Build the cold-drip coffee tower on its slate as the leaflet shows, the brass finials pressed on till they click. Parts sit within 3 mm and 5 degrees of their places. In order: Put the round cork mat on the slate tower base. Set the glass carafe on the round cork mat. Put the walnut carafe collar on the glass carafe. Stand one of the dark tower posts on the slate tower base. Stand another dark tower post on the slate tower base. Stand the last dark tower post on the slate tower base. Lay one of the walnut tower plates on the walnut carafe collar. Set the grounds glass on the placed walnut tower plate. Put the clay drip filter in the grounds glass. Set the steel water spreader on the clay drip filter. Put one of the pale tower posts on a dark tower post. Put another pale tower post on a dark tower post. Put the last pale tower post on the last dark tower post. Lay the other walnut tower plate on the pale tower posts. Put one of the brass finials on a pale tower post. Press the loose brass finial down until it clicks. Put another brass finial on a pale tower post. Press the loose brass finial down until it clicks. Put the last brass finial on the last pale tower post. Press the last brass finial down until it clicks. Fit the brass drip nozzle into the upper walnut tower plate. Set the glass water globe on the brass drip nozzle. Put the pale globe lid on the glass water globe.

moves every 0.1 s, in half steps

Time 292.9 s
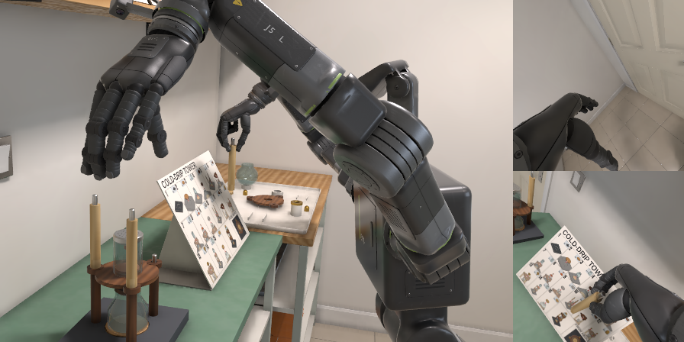C513 R487566614496600499401496487011t515533624i524559626m506558625r490542556l478542551e559568657 L466529397500600500544500590096t515512623i521394624m504394625r487393622l472396602e542526415

R485496449
R479494427
R473494410
R469492398
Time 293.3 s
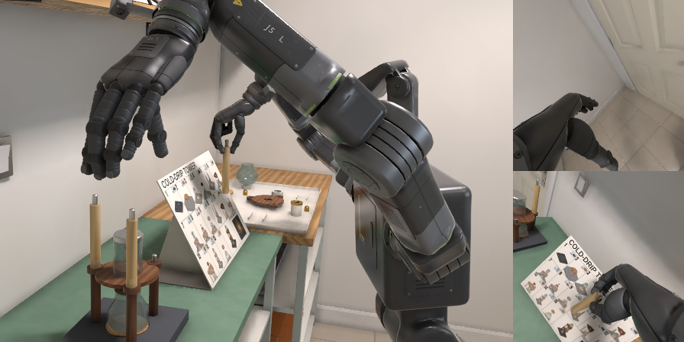C513 R483565600497600499401496487011t515533624i524559626m506558625r490542556l478542551e549564653 L466529397500600500544500590096t515512623i521394624m504394625r487393622l472396602e542526415

R469492393e421462456
R469492393e423458449
R469492393
R469494391
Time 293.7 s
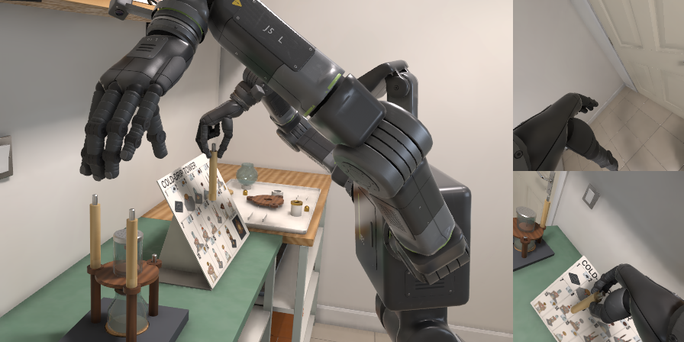C513 R476564578497600500401497487011t515533624i524559626m506558625r490542556l478542551e532556643 L466529397500600500544500590096t515512623i521394624m504394625r487393622l472396602e542526415

R470492394
R470494396
R468492395
R469492393e444468414
